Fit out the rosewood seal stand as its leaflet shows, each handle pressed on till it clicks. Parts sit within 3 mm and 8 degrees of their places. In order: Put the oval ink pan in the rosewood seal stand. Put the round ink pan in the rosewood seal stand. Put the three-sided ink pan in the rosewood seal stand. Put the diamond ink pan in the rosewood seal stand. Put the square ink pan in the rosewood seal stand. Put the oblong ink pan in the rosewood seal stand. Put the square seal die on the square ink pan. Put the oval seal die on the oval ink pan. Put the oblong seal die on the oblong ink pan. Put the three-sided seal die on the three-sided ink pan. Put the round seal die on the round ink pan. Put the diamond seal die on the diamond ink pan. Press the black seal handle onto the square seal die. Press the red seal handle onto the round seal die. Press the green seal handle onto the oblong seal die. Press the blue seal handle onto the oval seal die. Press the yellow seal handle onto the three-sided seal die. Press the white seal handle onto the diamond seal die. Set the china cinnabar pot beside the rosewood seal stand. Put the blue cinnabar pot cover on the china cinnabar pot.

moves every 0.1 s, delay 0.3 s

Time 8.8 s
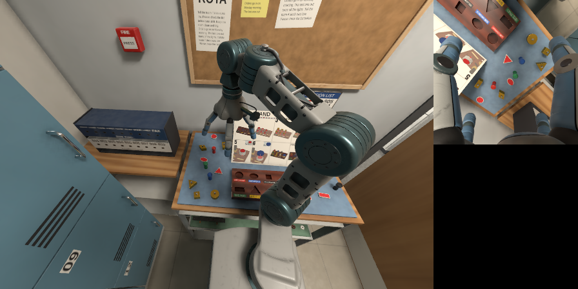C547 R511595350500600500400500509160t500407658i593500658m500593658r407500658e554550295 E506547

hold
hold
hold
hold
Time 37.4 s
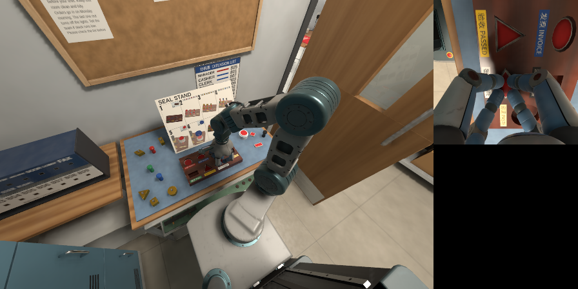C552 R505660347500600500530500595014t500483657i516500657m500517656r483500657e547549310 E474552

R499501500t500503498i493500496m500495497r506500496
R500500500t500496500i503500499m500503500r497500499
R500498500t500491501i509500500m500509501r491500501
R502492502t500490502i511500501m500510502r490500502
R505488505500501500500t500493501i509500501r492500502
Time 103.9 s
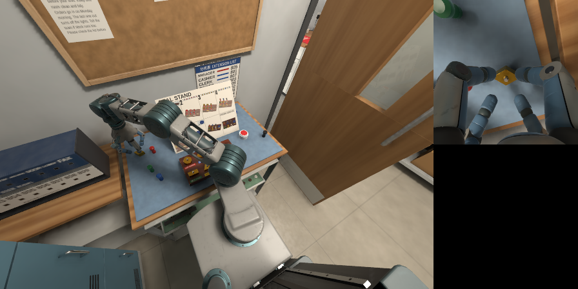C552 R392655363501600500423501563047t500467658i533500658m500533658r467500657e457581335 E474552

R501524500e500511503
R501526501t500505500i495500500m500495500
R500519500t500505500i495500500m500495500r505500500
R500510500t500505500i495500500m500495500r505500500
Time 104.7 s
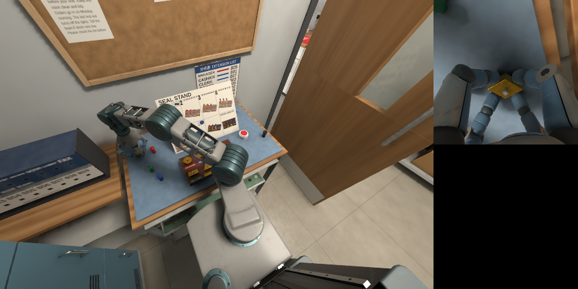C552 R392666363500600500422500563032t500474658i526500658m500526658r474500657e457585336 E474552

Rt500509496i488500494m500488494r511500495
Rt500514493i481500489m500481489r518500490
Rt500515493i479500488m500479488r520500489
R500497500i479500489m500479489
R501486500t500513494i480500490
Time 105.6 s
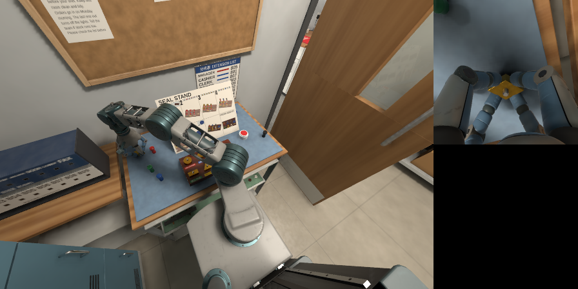C552 R392665363500600500423500563025t500478657i522500657m500522657r478500657e458584336 E474552

R549489493500495500500
R553497493499495499500
R554499492499495499500e547483495
R554499492499495499500e547483493
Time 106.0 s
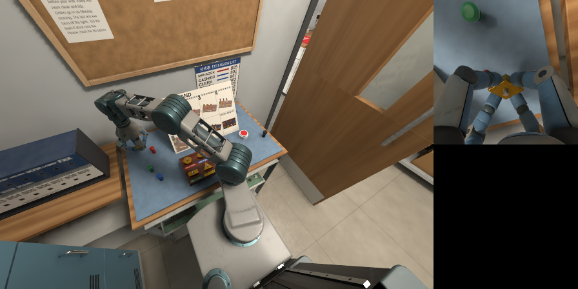C552 R402650361499600501420499560025t500478657i522500657m500522657r478500657e469574335 E474552

R554499492499495500500
R553500492499495500500
R553500492500495499500
R553499492500495499500
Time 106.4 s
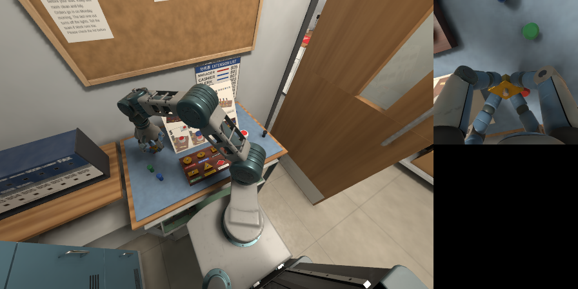C552 R425649358500600501416499554025t500478657i522500657m500522657r478500657e489564332 E474552

R553499492499495499500
R554500493499495499500
R553500493500495499500
R553499492500495499500
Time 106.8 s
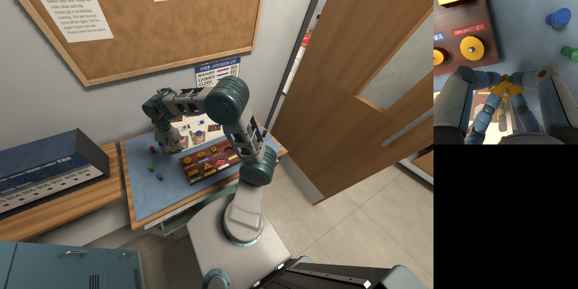C552 R445649355499600501413499549025t500478657i522500657m500522657r478500657e509557327 E474552

R553499492499495499500
R553501492499495500500
R553502493500495500500
R552505493500495499500
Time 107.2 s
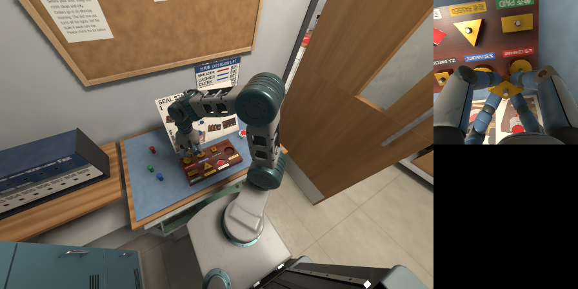C552 R468649352499600501409499542025t500478657i522500657m500522657r478500657e528552320 E474552

R549509493499495499500
R537515494
R524518496500498499500
R511513499
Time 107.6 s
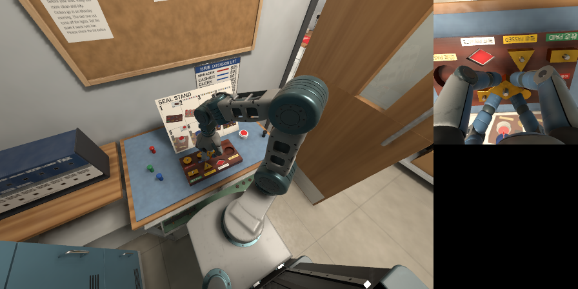C552 R493650349499600501406499534025t500478657i522500657m500522657r478500657e544549311 E474552

hold
R501500500
hold
hold
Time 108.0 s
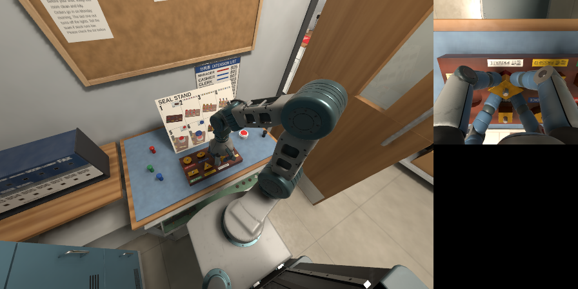C552 R505656347500600500405499530025t500478657i522500657m500522657r478500657e549549308 E474552

R500503499500501500500
R500507498
R500509499
R500508500
R500504500
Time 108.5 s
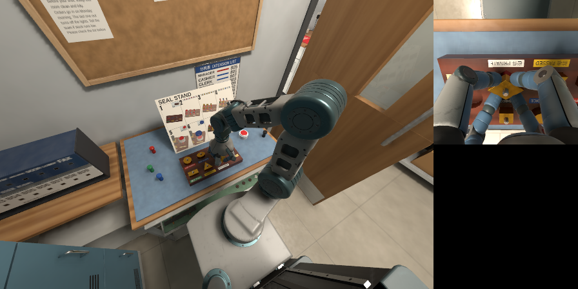C552 R505657347500600500405500531025t500478657i522500657m500522657r478500657e548549308 E474552

hold
hold
R500501500t500506497i490500495m500489495r510500495
Rt500499500i501500500m500499500r501500500
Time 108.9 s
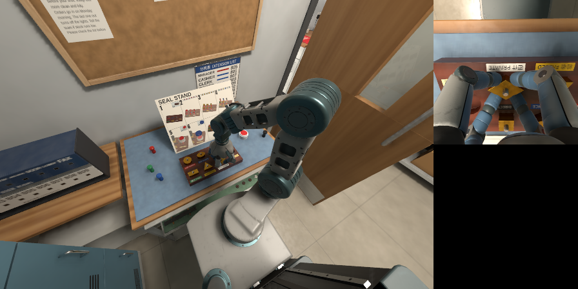C552 R505660347500600500405500531025t500478657i522500657m500522657r478500657e547549309 E474552

R500500500t500498500i502500500m500502500r498500500
R500497500t500496500i504500500m500504500r496500500
R501488500
R504478503
R515474511m500502500
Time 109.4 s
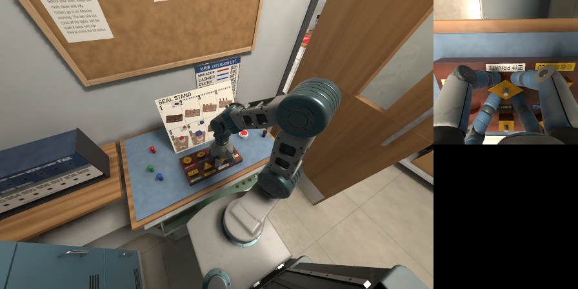C552 R505660347500600500405500531028t500476657i524500657m500524657r476500657e547549309 E474552

R526475520500499499500t500499500i501500500m500502500r498500500
R535482527500498500500t500498500i501500500
R540491530499497500500
R542497532499497499500i501500500
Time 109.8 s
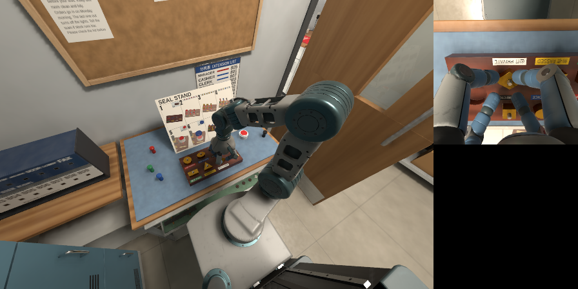C552 R508653349500600501405499531034t500473657i527500657m500527657r473500657e552548306 E474552

R542499532500497499500t500500501r499500501
R542500532501498499500t500500501
R543501532501498500500e507505516
R542501532501497500500
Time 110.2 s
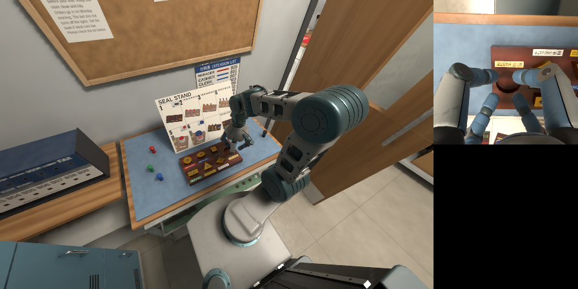C552 R524647361500600499404500527038t500471657i528500657m500528657r472500657e554549305 E474552

R542501531501497499500
R541501533501497499500
R542501533
R543502532501498499500
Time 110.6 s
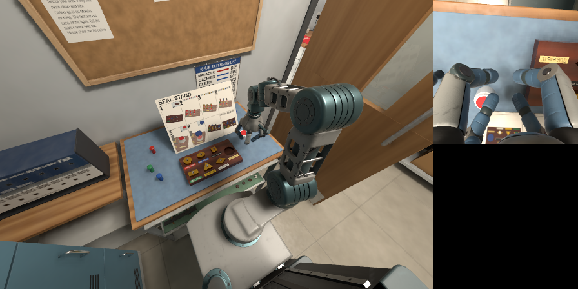C552 R543648375499600499403499523038t500471658i528500657m500528657r471500658e556551312 E474552

R541504531500497499500
R535506528
R527508522501498500500
R515505512
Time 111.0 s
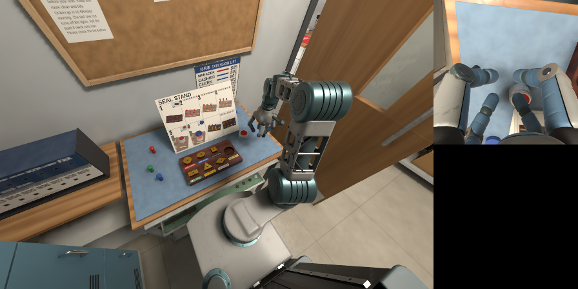C552 R561648389500600499402500520038t500471658i528500657m500528657r471500658e560554323 E474552

hold
R499500501
hold
hold
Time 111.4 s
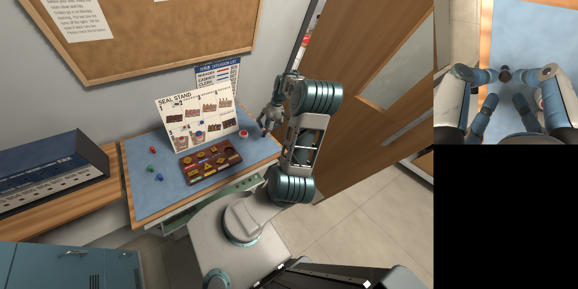C552 R573651397499600499401499516038t500471658i528500657m500528657r471500658e564559331 E474552

hold
R500512500t500506500i496500501m500496501r506500500
R500524500
R500526499t500506500i496500500m500495500r506500500e503508506
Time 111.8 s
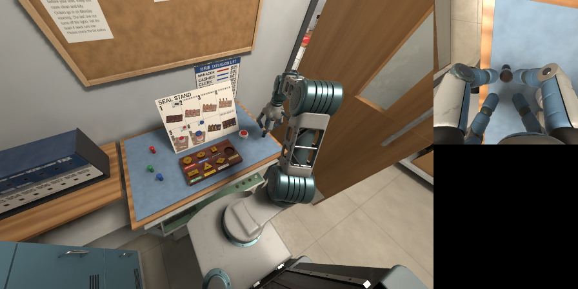C552 R573651398500600500401500516038t500471658i528500657m500528657r471500658e564559331 E474552

R500519500t500506500i494500500m500494500r506500500e503507504
R500510499t500506500i494500500m500494500r506500500
Rt500506500m500494500r506500500
Rt500500499i500500499m500499499r506500499
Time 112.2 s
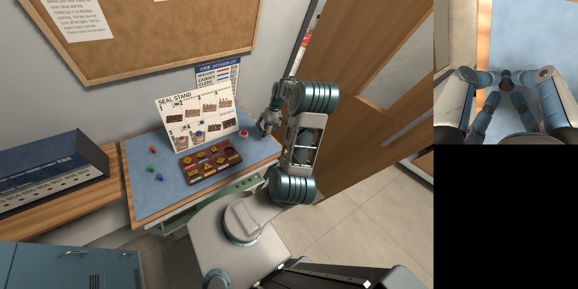C552 R573659398500600500401500516027t500477658i525500658m500524658r477500658e565561334 E474552

Rt500506497i491500496m500491496r508500496
Rt500512494i483500491m500483491r515500491
hold
R499498500t500511495r515500492
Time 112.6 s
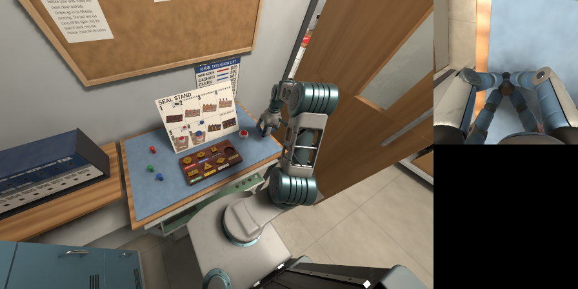C552 R573661398500600500401500517023t500480658i522500658m500522658r480500659e565562334 E474552

R497487499
R493475497r514500493
R481469492
R467471487i483500492m500483491r515500492
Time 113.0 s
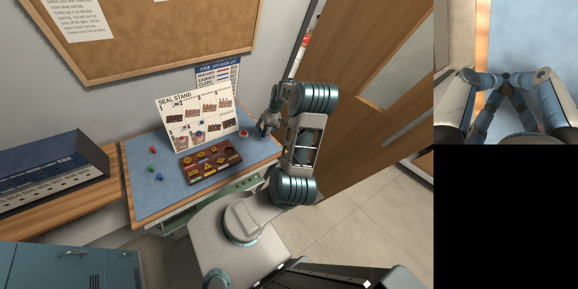C552 R573661398500600500401500517020t500481658i521500657m500521658r481500657e565562334 E474552

R458477483t500512494i481500491m500481490r517500491
R454484481t500514493i479500490m500479489r519500490
R453491479i479500489m500478489r520500489
R452495479
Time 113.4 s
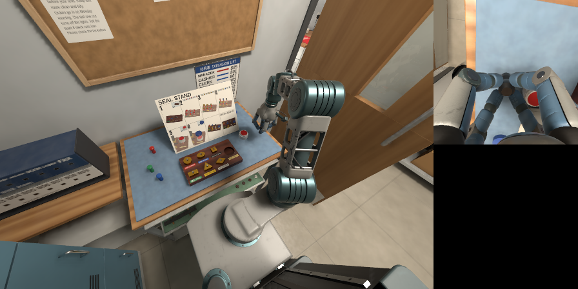C552 R562648394500600501401500517020t500481657i521500657m500520657r481500657e561557327 E474552

R452497480
R451498480
R451499480
R451500480
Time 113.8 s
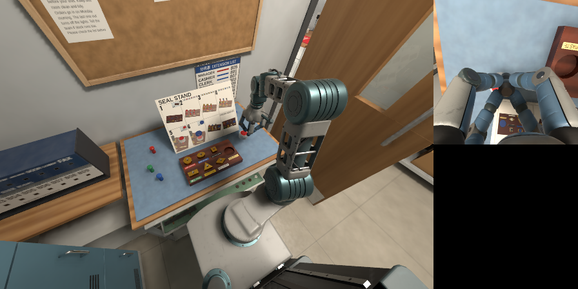C552 R542644385500600501401500517019t500482657i520500657m500520658r481500657e555552319 E474552

R452500480
R452500479
R452500479
R453501481499500501500
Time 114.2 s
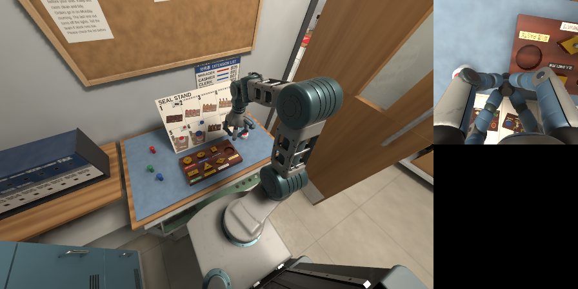C552 R521644376500600500401500517019t500482657i520500657m500520658r481500657e549550316 E474552

R462503484
R473505489e492504504
R486503494500500501500
Rt500513494i481500490m501480490r518500491
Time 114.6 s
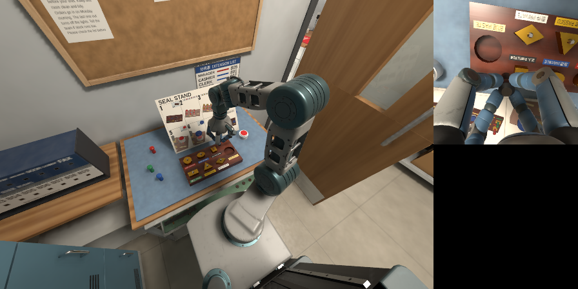C552 R501644367500600500401500517019t500482657i520500657m500520658r481500657e544550316 E474552

Rt500511494i483500491m501482491r516500492
Rt500510495i485500492m501484492r514500493
R501501500m501484492
R501504500499500501500m501484492
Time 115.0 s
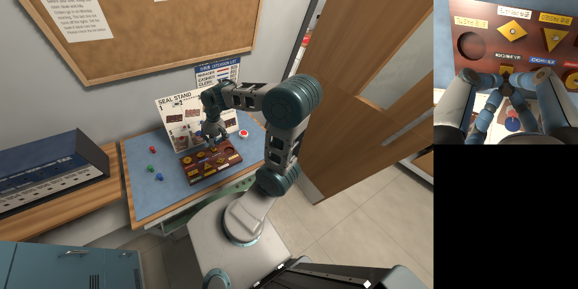C552 R496645365499600500401499517020t500481657i520500657m500520658r481500657e541550317 E474552

R501508500m501484492
R501510500
R500510499
R500510500
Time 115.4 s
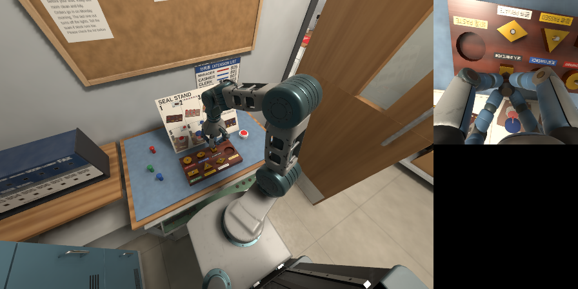C552 R496646365498600499401499517020t500481657i521500657m500520658r481500657e541551317 E474552

R500510500
R500511500t500511495i484500492m501483491
R500513500t500512494i482500491m500481491r518500491
R500513500t500514494i480500490m500479490r519500490
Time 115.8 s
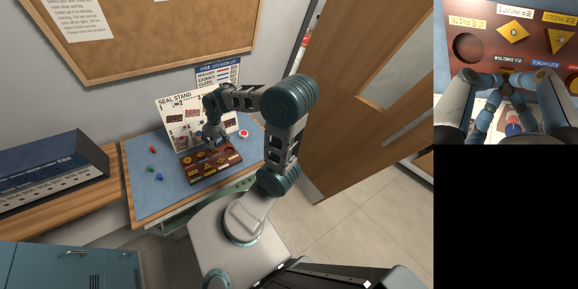C552 R496650365498600499401498517020t500481657i521500657m500520657r481500657e540551318 E474552

R500511500t500514493i479500489m500478489r520500489
R500506500
R500501500
R500500500
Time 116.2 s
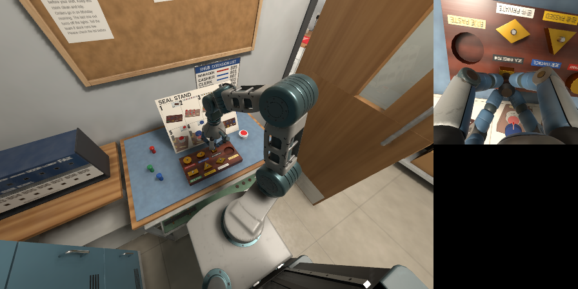C552 R496650365498600500401498517019t500482657i520500657m500520657r482500657e540551319 E474552

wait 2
Rt500507497i489500495m500489495r511500495
Rt500500499i500500499m500500499r500500499
Rt500498500i502500500m500502500r498500500
R500499500t500496500i504500500m500504500r496500500
R500489500t500492500i507500500m500507500r492500500
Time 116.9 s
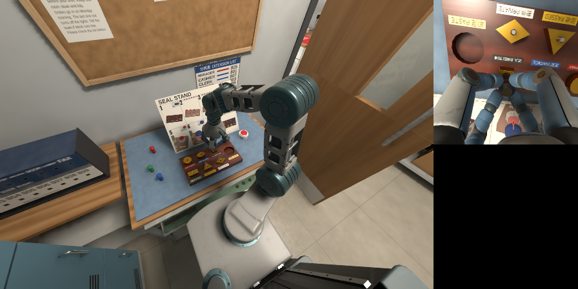C552 R496650365498600499401498517021t500481657i521500657m500521657r481500657e540551318 E474552

R496478500500501500500t500491500i508500500m500507500r491500500
R484471500500506500500t500494500i504500500m500505500r494500500
R469471501499511499500m500502500
R457479502499514499500
R451489502500516499500
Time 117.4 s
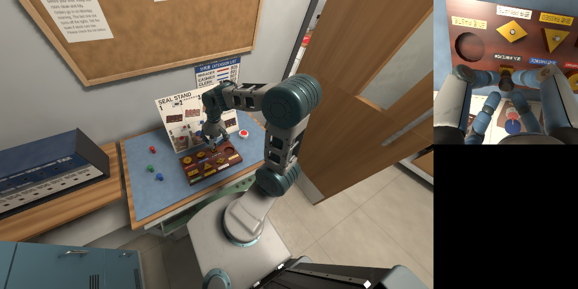C552 R495645365498600499402498518034t500473657i527500657m500527657r474500657e541550317 E474552

R448496501500518500500
R447499501500519500500
R447500502500518500500
R447500502500518500500
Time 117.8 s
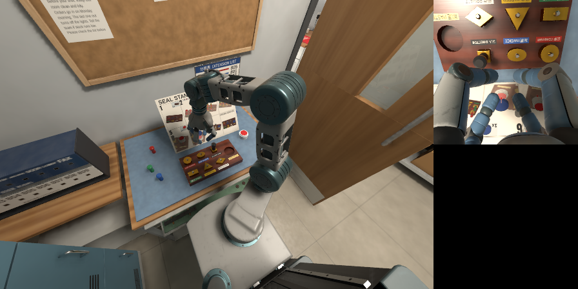C552 R479636365499600499407499536039t500471657i529500657m500529657r472500657e533551321 E474552

R447501501501518500500
R448502501501518500500e460514512
R448503501501518500500
R449505501501518500500
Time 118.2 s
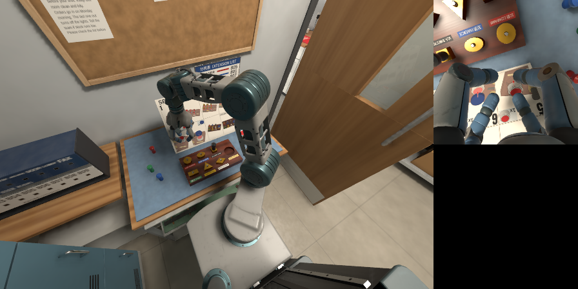C552 R456636366500600499421500561039t500471657i529500657m500529657r472500657e516554328 E474552

R448508502501518501500
R449511502500517501500
R453518502500516501500
R458524501501514500500
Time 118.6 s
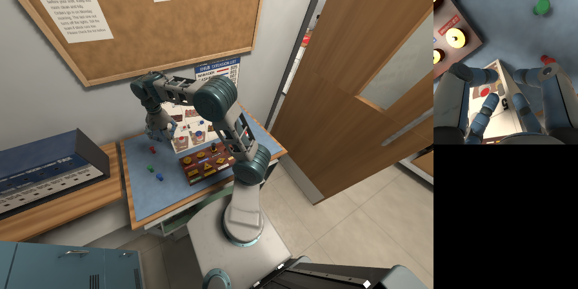C552 R434637366501600499440501580039t500471657i529500657m500529657r472500657e497560333 E474552

R472526500501510500500
R486524500501505501500
R496515502
hold
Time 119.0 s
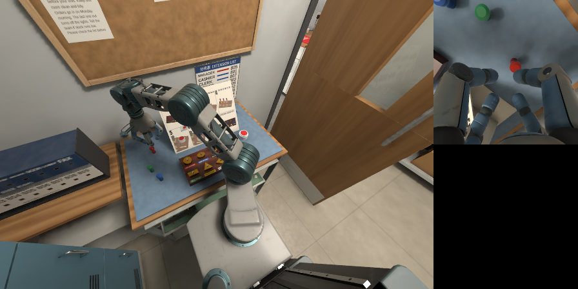C552 R414644367501600499461501592039t500471657i529500657m500529657r472500657e478569336 E474552

hold
hold
R501512499t500504500i497500500m500495500r504500500
R501524499
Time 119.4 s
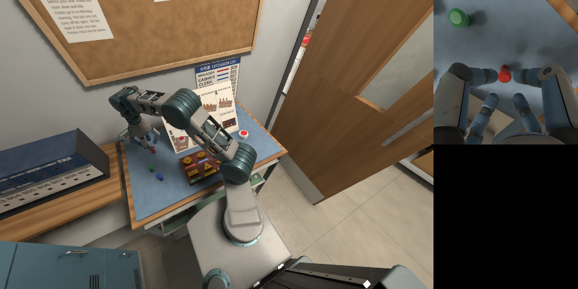C552 R410651367500600500465500594039t500471657i529500657m500529657r472500657e474572337 E474552

R501525500i496500500
R500519501t500504500i496500500m500495500r504500500
R500511500m500495500r504500500
Rt500504500i496500500m500495500
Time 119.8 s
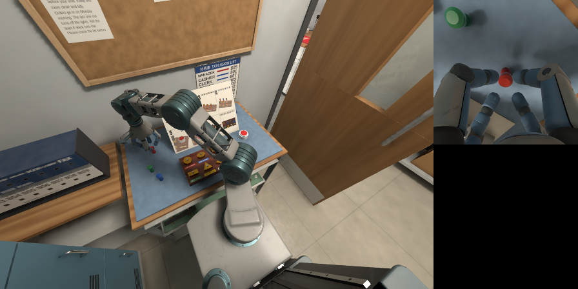C552 R410656367500600500465500594033t500474657i527500657m500526657r474500657e473573337 E474552

Rt500504500m500495500r504500500
Rt500499501i496500501m500498500r504500501
Rm500500499r501500500
Rt500503499i497500499m500495498r503500499
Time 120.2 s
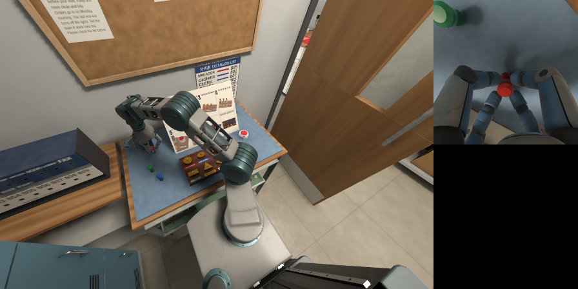C552 R410661367500600500465500594024t500477657i523500657m500521658r478500657e473575338 E474552

Rt500509496i490500494m500487494r511500494
Rt500514494i483500490m500480490r519500490
R501498500t500510495i487500493m500484492r515500492
R502487499t500509496r514500493e505499499
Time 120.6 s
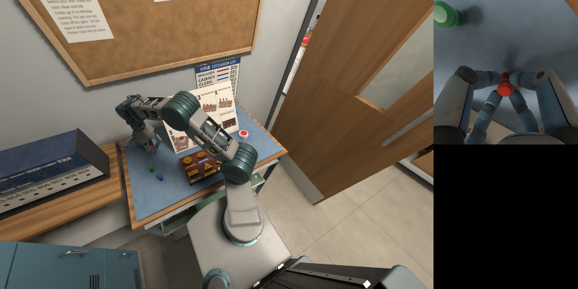C552 R410661367500600500465500594024t500477658i521500658m500521658r479500658e473574338 E474552

R505476498
R516469494
R527468490
R537474486t500510496i487500494m500484492r515500493
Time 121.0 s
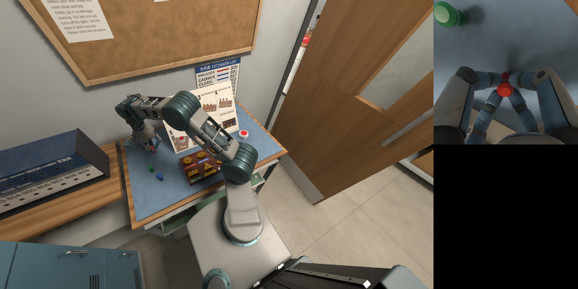C552 R410659367500600500465500594020t500479657i520500656m500519657r480500657e474574338 E474552

R543483484t500511495i485500493m500481491r517500492
R546491483t500512494i483500491m500479489r519500490
R547496482t500513493i482500490m500479488r520500489
R548498482
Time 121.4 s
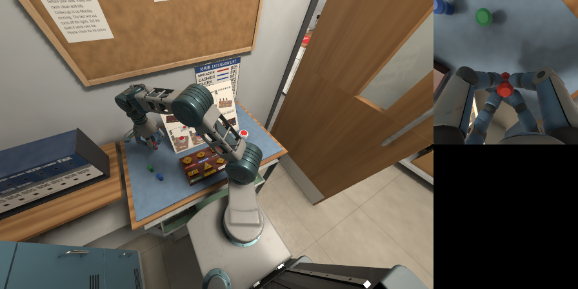C552 R421647363499600501465499594020t500479657i520500656m500519657r480500657e485565334 E474552

R548499482t500513494
R547500482
R544501483
R535503486
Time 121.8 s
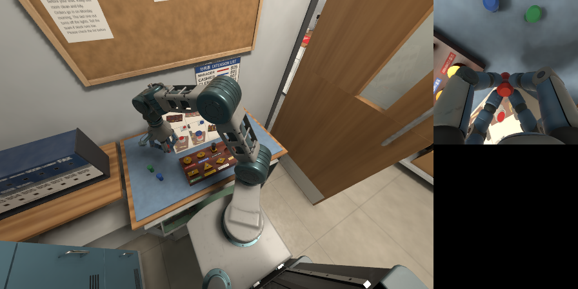C552 R441644355499600501465499594020t500479657i520500656m500518657r481500657e504557328 E474552

R525505491
R512504496499500500500
R504501498
R500500500499500499500
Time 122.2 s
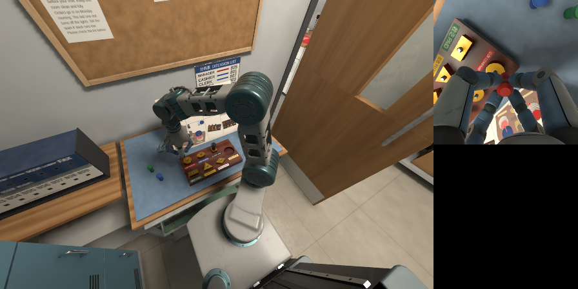C552 R457644349499600501465499594020t500479657i520500656m500518657r481500657e520552321 E474552

R500500500
hold
R500500500
R500503499501500500500
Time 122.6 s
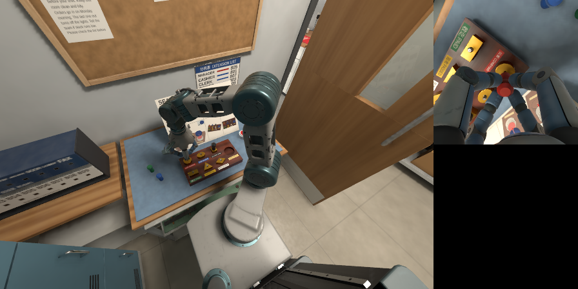C552 R462645347499600500465500594020t500479657i520500656m500518657r481500657e523551321 E474552

R500506499502500500500i483500491m500478488
R500507499
R500507500
R500507500
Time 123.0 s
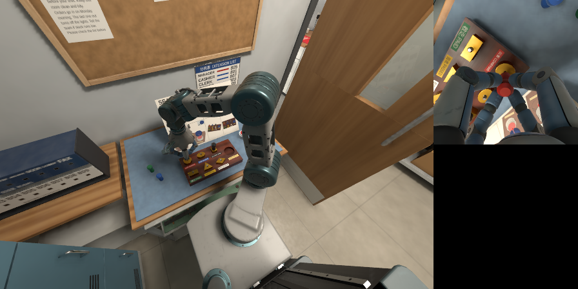C552 R462646347500600500465500594020t500479657i520500656m500518657r481500657e523551321 E474552

R500507500
R500507500
R500508500
R500511500
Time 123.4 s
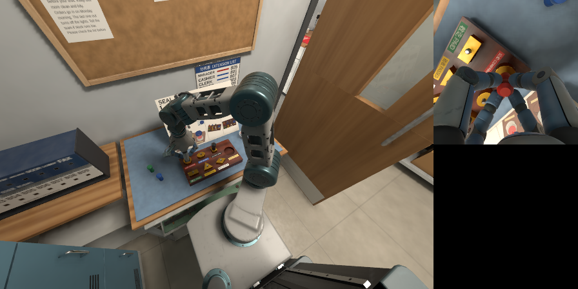C552 R462649347500600501465499594020t500479657i520500656m500518657r481500657e522552321 E474552

R500513500i482500491m500479489
R501513500500500499500
R501511500
R501506500
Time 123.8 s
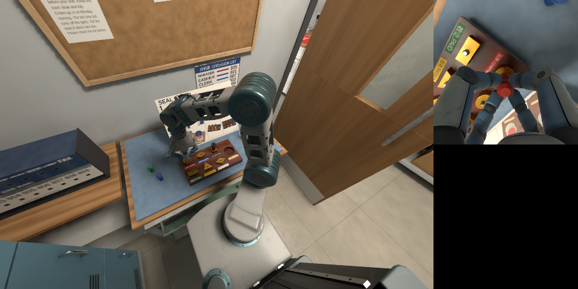C552 R462651347499600502465498594019t500479657i520500656m500518657r481500656e520552321 E474552

R501500500
R500500500
hold
R501500500
